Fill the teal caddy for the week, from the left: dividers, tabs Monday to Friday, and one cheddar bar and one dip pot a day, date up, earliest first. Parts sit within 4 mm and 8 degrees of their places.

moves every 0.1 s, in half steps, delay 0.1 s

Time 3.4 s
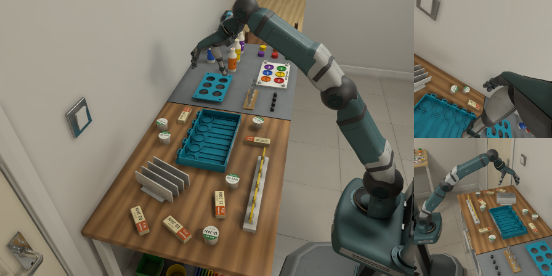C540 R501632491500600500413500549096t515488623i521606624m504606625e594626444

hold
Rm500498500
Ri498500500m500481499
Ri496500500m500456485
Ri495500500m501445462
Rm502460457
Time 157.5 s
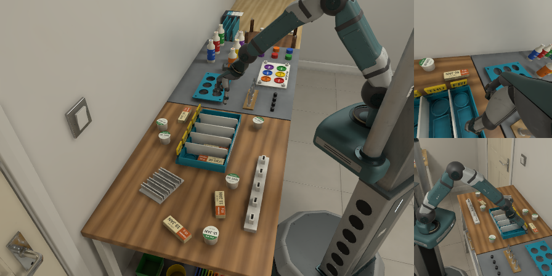C540 R509691534478589460461529587067t516503625i521542564m504627621e594581500

R430512487480534506500
R431512489480534506500
R430510492480534506500
R432510491482532505500
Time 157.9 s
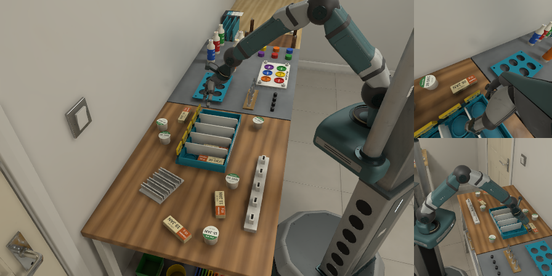C540 R494693531464582455481541589067t516503625i521542564m504627621e585588500

R443508494485528506500
R457506496488522504500
R478502498
R493502499498504501500
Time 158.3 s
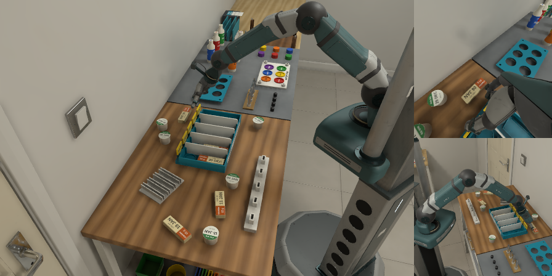C540 R483695530454576454496550587067t516503625i521542564m504627621e580594500

hold
hold
R501508502
R500518500
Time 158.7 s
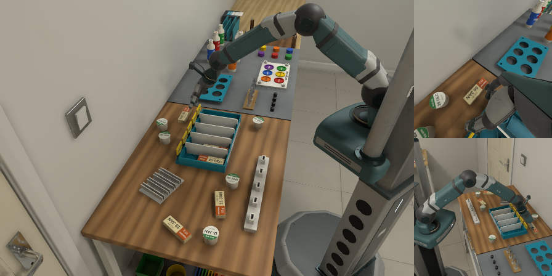C540 R482695530454576454497550586067t516503625i521542564m504627621e580595500

R500530500
R502536499
R502534499
R498524501
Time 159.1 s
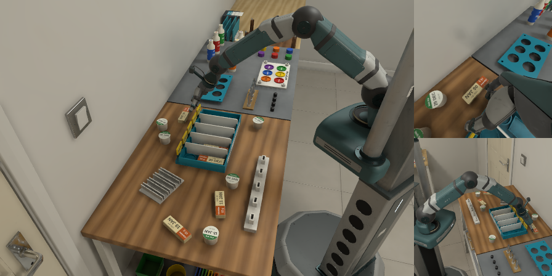C540 R482701529454576454497550586067t516503625i521542564m504627621e578598501

R488514507
R476504510
R465502514
R456500516
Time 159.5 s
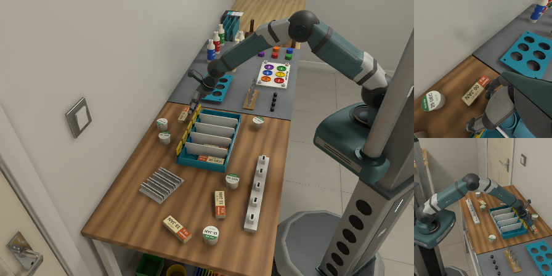C540 R479704531454576454497550586067t516503625i521542564m504627621e575602502

R450500513500498500500
R447500507
R448500500501496502500
R450500495501496502500
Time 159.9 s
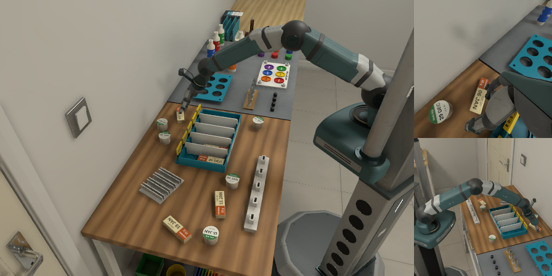C540 R469704533455576454496550586067t516503625i521542564m504627621e570612503

R452498487501496502500
R456500480500496500500
R457500475500494500500
R462500470501494502500
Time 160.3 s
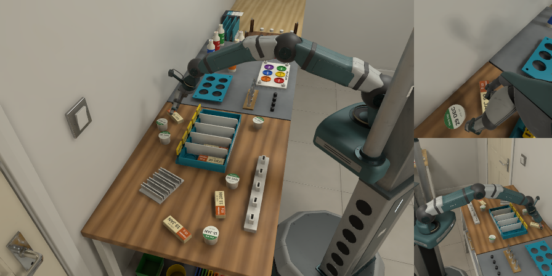C540 R459704530456576452493550586067t516503625i521542564m504627621e566622501

R468500469501494502500
R477496474500496500500
R488484486500498500500
R496472497501498502500
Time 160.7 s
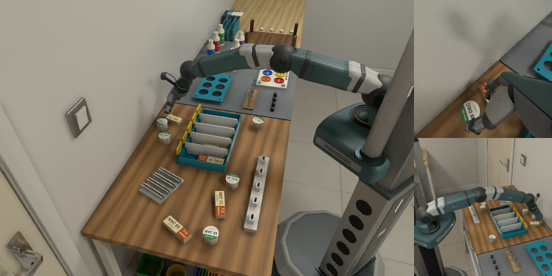C540 R453703525458576451490550586067t516503625i521542564m504627621e564628499

R503464501505492502500
R506468499509484500500
R509482495513476500500
R511498494515470499500
